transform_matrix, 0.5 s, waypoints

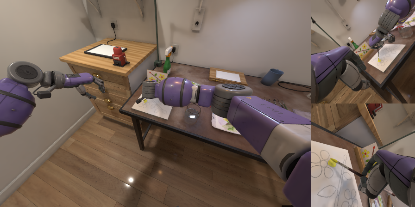R 671 -172 73, 19 -45 -87, 98 4 19, 0, tips 18 37 106, 19 54 108, 6 45 63, -10 43 56. L 619 131 190, 13 -25 -96, -45 85 -28, 32, tips 15 -23 124, 21 -70 126, 4 -70 125, -13 -71 122. Base. Camera 175 -23 523, 66 -19 -72, -28 -96 0
right matrix: 0.052 0.980 0.190 0.671 0.890 0.041 -0.454 -0.172 -0.453 0.193 -0.871 0.073; gripper: 0.000; thumb: 0.018 0.037 0.106; index: 0.019 0.054 0.108; middle: 0.006 0.045 0.063; ring: -0.010 0.043 0.056
left matrix: -0.883 -0.452 0.131 0.619 -0.470 0.846 -0.250 0.131 0.002 -0.282 -0.959 0.190; gripper: 0.032; thumb: 0.015 -0.023 0.124; index: 0.021 -0.070 0.126; middle: 0.004 -0.070 0.125; ring: -0.013 -0.071 0.122
base: 0.000 0.000 0.000

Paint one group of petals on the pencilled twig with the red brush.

right matrix: 0.064 0.979 0.193 0.669 0.887 0.033 -0.461 -0.163 -0.457 0.200 -0.866 0.073; thumb: 0.018 0.047 0.101; index: 0.022 0.040 0.097
left thumb: 0.015 -0.024 0.124
